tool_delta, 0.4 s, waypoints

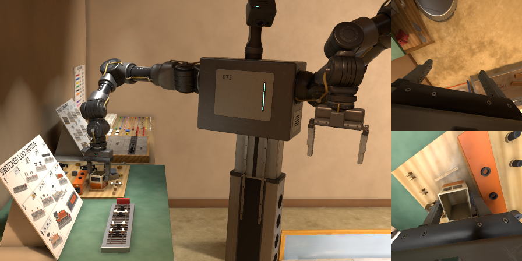R -380 556 1602, 1 100 0, -99 1 17, 64. L 361 256 981, 0 100 0, 89 0 -45, 110. Base. Camera 605, 1 21 98, 100 -4 0

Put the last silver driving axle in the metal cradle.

R500500488500500500506 L500500500 B500500500
